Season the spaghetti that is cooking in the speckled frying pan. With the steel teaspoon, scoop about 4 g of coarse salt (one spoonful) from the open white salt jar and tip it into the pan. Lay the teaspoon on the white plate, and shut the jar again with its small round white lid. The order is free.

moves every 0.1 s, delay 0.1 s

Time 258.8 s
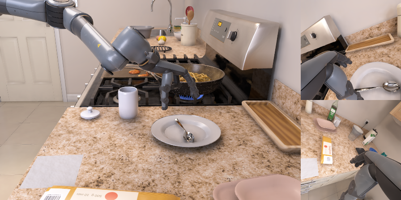C521 R408533361500600500572500431096t517487622i529606623m506607625r482607621e304492352 L520569442521597492417514446090t517505624i528400625m506397625r487460567e424512495

L475458507501501503500t500490500i499511500m500512500e500475531
L468468508502502503500t500489500i499511500m500512500
L459480510502502504500t500486500i499512500m500512500
L451491513502502505500t500494500i499511500m500512500
L448497514502503506500t500497500i499506500m500511500
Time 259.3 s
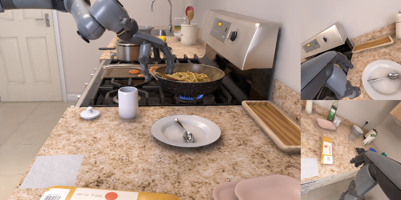C521 R408533361500600500572500431096t517487622i529606623m506607625r482607621e304493352 L502551446517598493415511449051t517485624i527418625m506416625r487460567e424500512

L448500514502503506500t500498500i500505500m500505500
L449501514502503505500m500504500e489484528
L448502513502503506500t500497500i500503500e489482523
L447504513503503506500t500498499m500503499
L448508513503503505500t500493499i500505500m500505499r500500498
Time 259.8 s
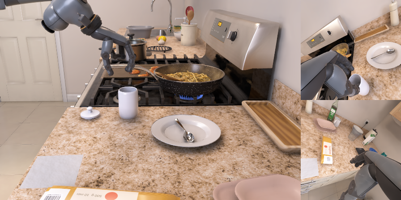C521 R408533361500600500572500431096t517487622i529606623m506607625r482607621e304492352 L471551455507600497411505455039t517481624i526426625m506425625r487460567e417491532

L455516512502502505500t500499500i500501500m500501500r500501500
L464526510502501505500i500499500m500499501r500500501
L472537507502501504500r500500501
L479543505501501503500
L486537503
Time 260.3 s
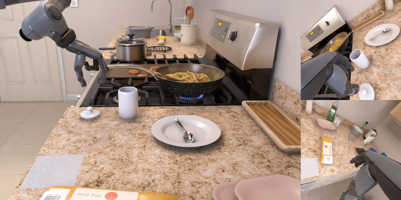C521 R408533361500600499572500431096t517487622i529606623m506607625r482607621e304492352 L453564460501600500410501457037t517480624i526426625m506426625r487460567e415491536

L491526502500501501500
L496513501
hold
hold
hold
L500508500
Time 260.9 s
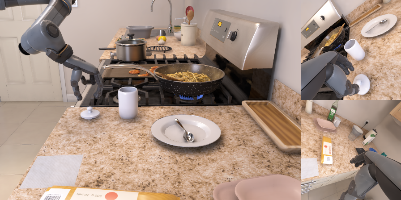C521 R408533361500600499572499431096t517487622i529606623m506607625r482607621e304492352 L449574460500600500409500458038t517480624i526425625m506426625r487460567e416496535

L500517501
L500519501
L500518501
L499515501
L499512500
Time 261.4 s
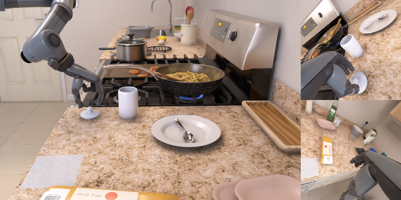C521 R408533361500600499572499431096t517487622i529606623m506607625r482607621e304492352 L450582461500600500409500458038t517480624i526425625m506426625r487460567e416500534

L500506500
hold
hold
hold
Lt500494500i499506500m500506500
hold
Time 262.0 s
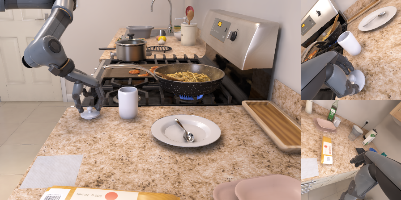C521 R408533361500600499572499431096t517487622i529606623m506607625r482607621e304492352 L449585461500600500409500458036t517479624i526426625m506427625r487460567e417501534

Lt500494500i499506500m500506500
Lt500495500i499506500m500506500
Lt500495500i499506500m500506500
Li499506500m500506500
Lt500495500i499506500m500506500
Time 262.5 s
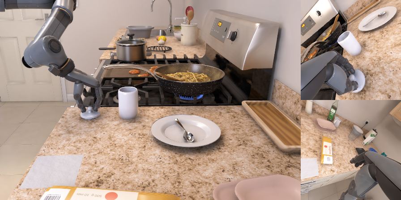C521 R408533361500600499572500431096t517487622i529606623m506607625r482607621e304492352 L449585461500600500409500458017t517471624i525437625m506437625r487460567e417501534

Lt500495500i499506500m500506500
Lt499495500i499506500m500506500
Lt500498499i500502499m500502499
Lt500492497i500504498m500504497r500500499
Lt501486495i500506497m500506496r500500497
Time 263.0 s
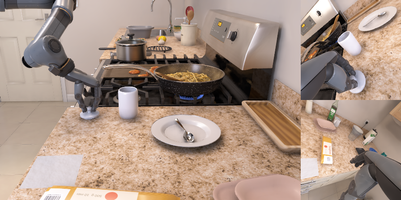C521 R408533361500600499572499431096t517487622i529606624m506607625r482607621e304492352 L449585461500600500409500458012t517469624i525441625m506441626r487460567e417501534

Lt502482494i499508497m500508496
Lr500500497
Lt502484495r500500497
Lr500500497
Lr500500497
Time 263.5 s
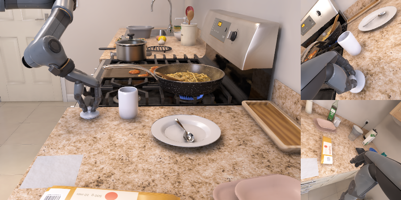C521 R408533361500600499572500431096t517487622i529606623m506607625r482607621e304492352 L449585461500600500409500458009t517467623i525441625m506441625r487460562e417501534

hold
Lr500500497
L500495500t502487496i499507498m500506497
L500487500t501489497i500506498m500505498r500499498
L502477500t501490497i500505498e498485503
L504467500t501491497r500499499e497479503
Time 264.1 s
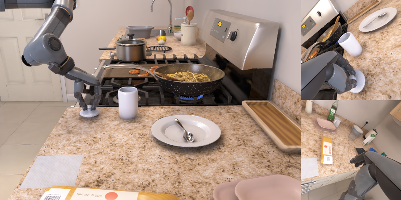C521 R408533361500600499572500431096t517487622i529606623m506607625r482607621e304492352 L449583461500600500409500458009t517467623i525441625m506441625r487460558e416500534

L507459500t501492498i500505499m500504498r500499499
L512452500i500504499r500499499
L521455501501500500500t501492498r500499499
L532465501t501492498
L541477501m500503499
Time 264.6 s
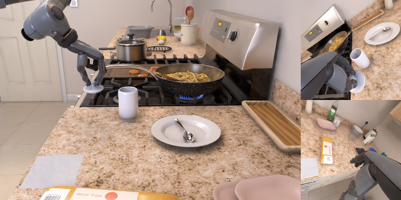C521 R408533361500600499572499431096t517487622i529606623m506607625r482607621e304492352 L456560461500600500409500458010t517468623i525441625m506441624r487458557e414489537

L547488500t501493498r500500501
L545495500
L538497501
L526498501
L511499500
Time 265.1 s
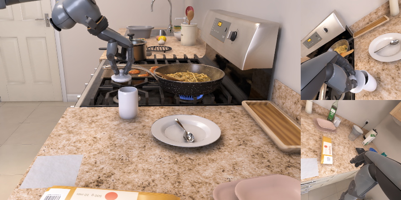C521 R408533361500600499572500431096t517487622i529606623m506607625r482607621e304492352 L480553461499600500409499458010t517468623i525441625m506441625r486458557e417491532

hold
hold
hold
hold
L500507500
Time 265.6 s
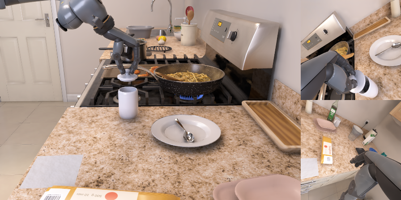C521 R408533361500600499572499431096t517487622i529606623m506607625r482607621e304492352 L482553461500600500409500458010t517468623i525441625m506441625r486458557e417491532

L500514500
L499517500
L499516500
L500512500
L500509500
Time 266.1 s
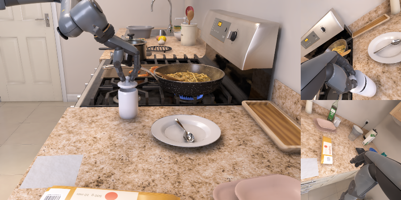C521 R408533361500600499572500431096t517487622i529606623m506607625r482607621e304492352 L482560461500600500409500458010t517468623i525441625m506441625r486458557e418494531

L500507500
L500505500
hold
hold
Lt501495499i500503499m500503499
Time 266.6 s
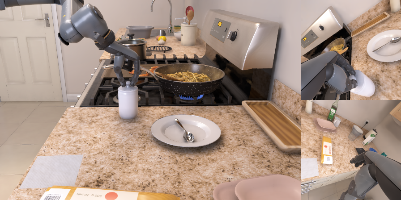C521 R408533361500600499572499431096t517487622i529606623m506607625r482607621e304492352 L482563461500600500409500458010t517468623i525441625m506441625r486458557e418495531

Lt500498500i500501500m500501500
Lt500501500i500499500m500499500
Lt500501500m500498500
Lt500502500i500498500m500498500
Lt500502500i500497500m500497500
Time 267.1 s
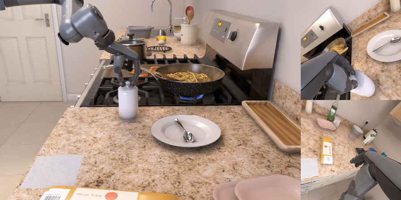C521 R408533361500600499572499431096t517487622i529606623m506607625r482607621e304492352 L482563461500600500409500458013t517470624i525440625m506440625r486458557e418495531

Lt500505500i501493500m500493500r500501501
Lt500510500i501489500m500488500r500501505
Lt500508500m500490500r500501505
Lr500501506
Lr500501505
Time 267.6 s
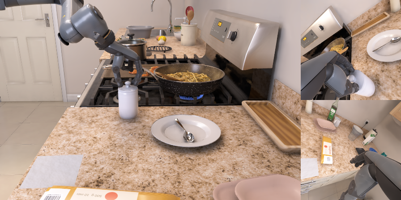C521 R408533361500600499572500431096t517487622i529606623m506607625r482607621e304492352 L482563461500600500409500458034t517479624i526429625m506428625r487459562e418495531

Li500499500
hold
L499496500r500500501
L499490500
L500481500
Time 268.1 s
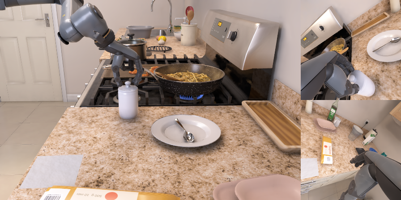C521 R408533361500600499572500431096t517487622i529606623m506607625r482607621e304492352 L482562461500600500409500458036t517480624i526427625m506427625r487460566e418495531

L499473500
L495463501
L490457501e494481506
L485452501
L481451502
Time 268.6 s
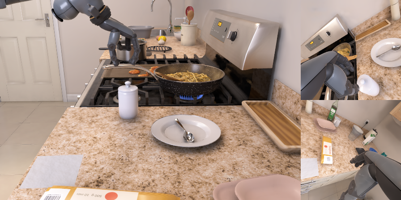C521 R408533361500600500572500431096t517487622i529606623m506607625r482607621e304492352 L479544461500600500409500458036t517480624i526427625m506427625r487460567e416488533

L482457502
L486466501
L493481501
hold
hold
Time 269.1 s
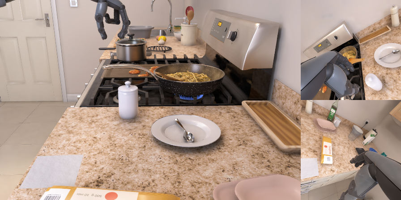C521 R408533361500600499572499431096t517487622i529606623m506607625r482607621e304492352 L472526462500600500409500458036t517480624i526427625m506427625r487460567e413482536

hold
hold
hold
hold
hold
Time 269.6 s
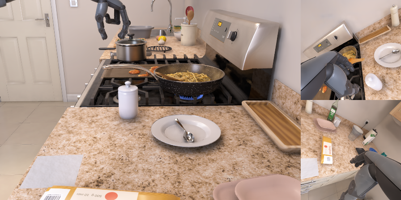C521 R408533361500600499572499431096t517487622i529606623m506607625r482607621e304492352 L472526462500600500409500458036t517480624i526427625m506427625r487460567e413482536

hold
hold
hold
hold
hold
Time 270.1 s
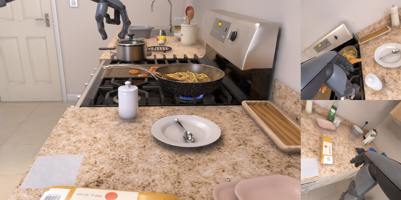C521 R408533361500600499572499431096t517487622i529606623m506607625r482607621e304492352 L472526462500600500409500458036t517480624i526427625m506427625r487460567e413482536

hold
hold
hold
hold
hold
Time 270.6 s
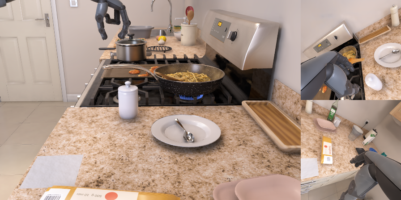C521 R408533361500600499572499431096t517487622i529606623m506607625r482607621e304492352 L472526462500600500409500458036t517480624i526427625m506427625r487460567e413482536

done
